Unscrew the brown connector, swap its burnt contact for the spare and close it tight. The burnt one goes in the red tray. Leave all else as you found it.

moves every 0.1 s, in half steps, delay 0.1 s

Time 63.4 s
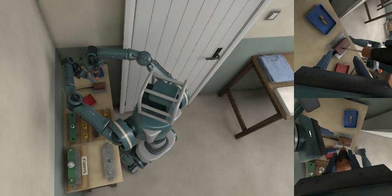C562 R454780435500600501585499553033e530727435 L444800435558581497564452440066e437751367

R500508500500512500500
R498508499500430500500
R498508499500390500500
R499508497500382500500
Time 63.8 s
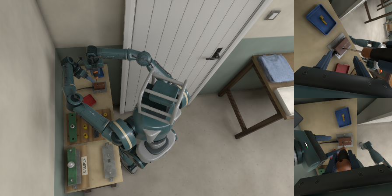C562 R454780435501600500594499533033e529728435 L444800435558581497564452440066e437751367

R499508497500382500500e503504505
R499508497500380500500
R499508497500380500500
R501508498500380500500
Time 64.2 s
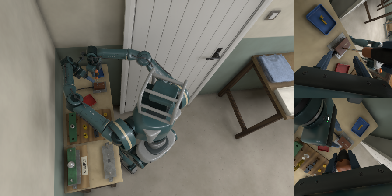C562 R454780435500600501526499597033e530729436 L444800435558581497564452440066e437751367

R501508498500380500500
R501508498500380500500
R501508498500380500500
R503506499500380500500
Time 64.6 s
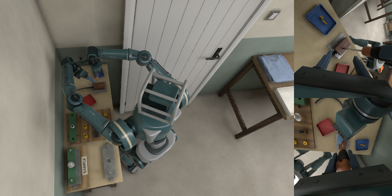C562 R455780434499600501441499581033e530731438 L444800435558581497564452440066e437751367

R502506501500380500500
R502508501500380500500
R501506503500382500500
R501506503500380500500
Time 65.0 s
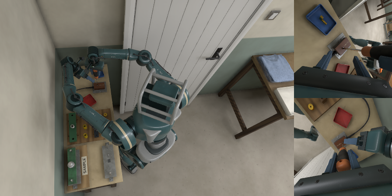C562 R455780434499600500400499506033e531733440 L444800435558581497564452440066e437751367

R501504503500380500500e499504504
R501502503500382500500
R499498502500382500500
R499494502500388500500
